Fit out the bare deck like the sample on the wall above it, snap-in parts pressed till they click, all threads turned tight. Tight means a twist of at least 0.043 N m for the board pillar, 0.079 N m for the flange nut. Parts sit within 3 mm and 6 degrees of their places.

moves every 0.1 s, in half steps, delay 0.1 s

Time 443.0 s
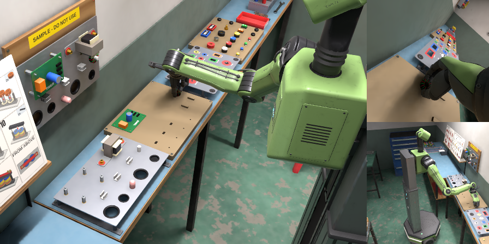C539 R513748603500600500534500594026t515526624i524567625m506567625r490540561e575703555

R497490494t501512497r500501497
R493474484499500499500t501508498i500496499m500497499r500501497
R486470463496486496500
R477480435493460493500r500501499
R471488412491442492500r500502499
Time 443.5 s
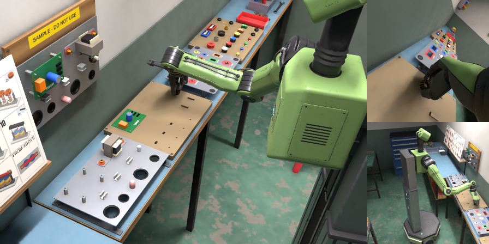C539 R512743599501600498530501595027t515526624i524567625m507567625r490541557e574704554

R467490403493436493500
R466490398493434496500
R465492396494434497500t501510498i499494499m500495499
R463490393493434499500t501511497
R463490390494436500500t501512497m499495498
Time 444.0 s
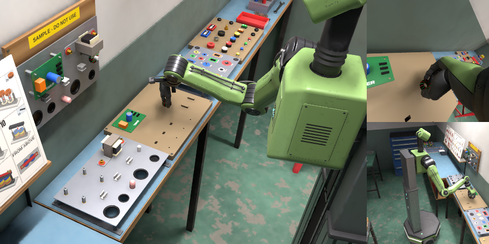C539 R504740574509599496472507596027t515526624i524568625m507567625r490543556e578711545

R463490387496436504500
R463490384497436506500i499493498
R464490383497438506500m500495498
R463490381499440507500
R463490381497442509500
